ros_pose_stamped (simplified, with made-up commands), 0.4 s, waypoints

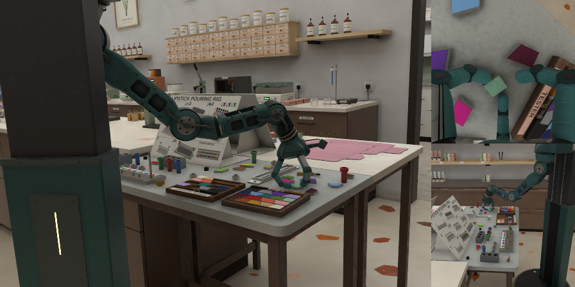R 212 -559 7, -28 -13 -95, -79 60 16, 40, tips 0 -28 136, 25 14 137, -25 14 137. Base. Camera -947 -469 362, 97 13 -18, 13 -99 -5
pose: {position: {x: 0.2124, y: -0.5589, z: 0.0066}, orientation: {x: 0.448, y: -0.880, z: -0.009, w: 0.157}}
gripper: {position: 0.0403}
thumb: {thumb_x: 0.0000, thumb_y: -0.0281, thumb_z: 0.1365}
index: {index_x: 0.0249, index_y: 0.0144, index_z: 0.1365}
middle: {middle_x: -0.0247, middle_y: 0.0143, middle_z: 0.1366}
base: {forward: 0.0000, left: 0.0000, turn_left: 0.000}

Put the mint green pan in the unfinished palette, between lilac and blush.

pose: {position: {x: 0.2124, y: -0.5590, z: 0.0061}, orientation: {x: 0.448, y: -0.880, z: -0.008, w: 0.157}}
gripper: {position: 0.0290}
thumb: {thumb_x: 0.0000, thumb_y: -0.0253, thumb_z: 0.1365}
index: {index_x: 0.0180, index_y: 0.0097, index_z: 0.1365}
middle: {middle_x: -0.0205, middle_y: 0.0124, middle_z: 0.1368}
base: {forward: -0.0001, left: 0.0000, turn_left: 0.000}
